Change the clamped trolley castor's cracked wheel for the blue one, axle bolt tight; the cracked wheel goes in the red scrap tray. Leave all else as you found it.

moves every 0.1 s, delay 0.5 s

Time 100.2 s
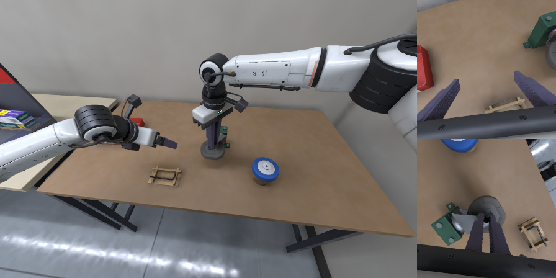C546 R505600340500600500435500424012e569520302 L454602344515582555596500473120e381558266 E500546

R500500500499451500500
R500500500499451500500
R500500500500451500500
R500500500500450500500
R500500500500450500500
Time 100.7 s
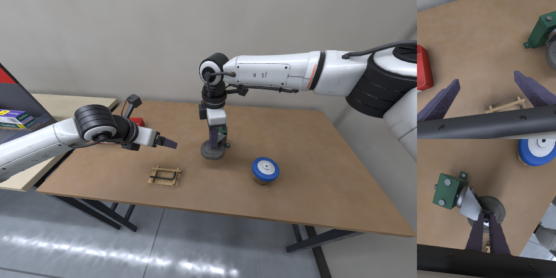C546 R505599340500600500524500403012e570522302 L454602344515582555596500473120e381558267 E500546

R500500500500451500500
R500500500499451500500e499499500
R500500500499451500500
R500500500500451500500
R500500500500454500500
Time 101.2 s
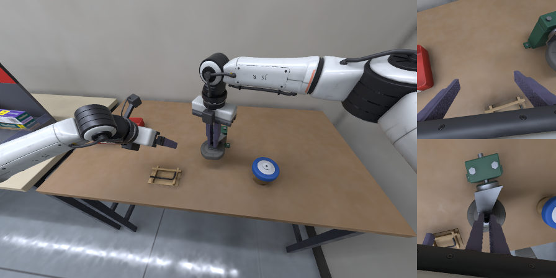C546 R505599340500600500593500463012e570525302 L454602344515582555596500473120e381558267 E500546

R500500500500471500500
hold
hold
hold
R500498500
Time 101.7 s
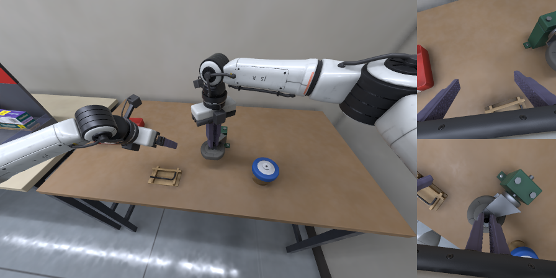C546 R505600340500600500585500553012e570527303 L454602345515582556596500473120e381558266 E500546

R500497500
hold
hold
hold
R500498500
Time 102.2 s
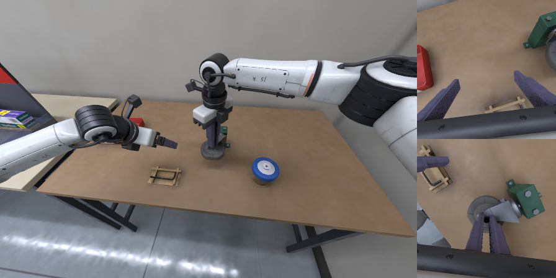C546 R505599340500600500569500573012e570527303 L454602344515582555596500473120e381558266 E500546

R500495500
R500490500
R500484500
R500477500
R501472500
R507473500500501500500
